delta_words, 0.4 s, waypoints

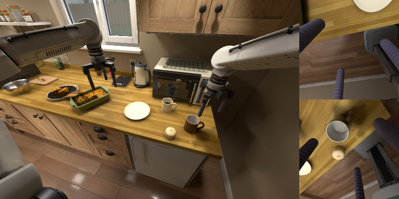R 291 375 404, 0 100 0, 96 0 -28, 116. L -252 301 530, 0 100 0, 96 0 -28, 116. Camera 590, 0 62 79, 100 0 0

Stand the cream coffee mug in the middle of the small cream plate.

R right 0 L right 10 down 3 away 1 ccw 2 close 40
